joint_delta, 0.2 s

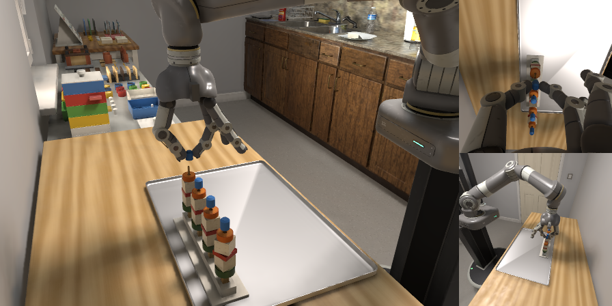R joints -45 58 -74 85 27 95 111, 669 29 199, 0 0 -100, -99 -14 0, 11, tips 0 -18 176, 30 94 176, 0 16 178, -30 105 172. Torso joints 745. Base. Camera 754 710 519, -22 -87 -44, -97 24 1

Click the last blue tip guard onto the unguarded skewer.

R506509506505515487497489t500523489i500505498m500465481r500506496 B500500500
